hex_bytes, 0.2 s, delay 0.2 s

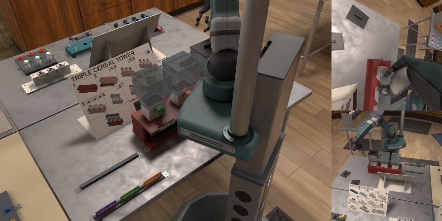R 136 665 1318, -59 76 -26, 80 53 -26, 16, tips 15 25 124, 15 69 125, 7 43 74. Base. Camera 1811, -3 66 75, 100 4 0

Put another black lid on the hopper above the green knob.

9AA8CA8CF7897EB52DD40800800800800800800800800800800800800
